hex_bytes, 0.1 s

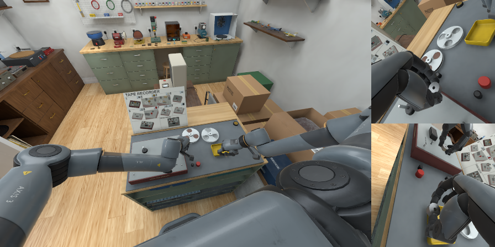R 234 666 343, 0 100 -1, -97 0 25, 8, tips 17 29 107, 25 62 109, 6 45 64, -14 43 56. L -8 634 351, 0 100 0, -34 0 -94, 16, tips 17 -30 123, 25 -64 125, 6 -62 125, -13 -56 121. Base. Head -19 49. Camera 755, 0 75 66, 100 0 0

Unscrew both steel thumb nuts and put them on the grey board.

7EA7D180E7EB807893FFF80080080080080080080080080080080080082D7D88197FD7E5830FBB800800800800800800800800800800800800800800800800800
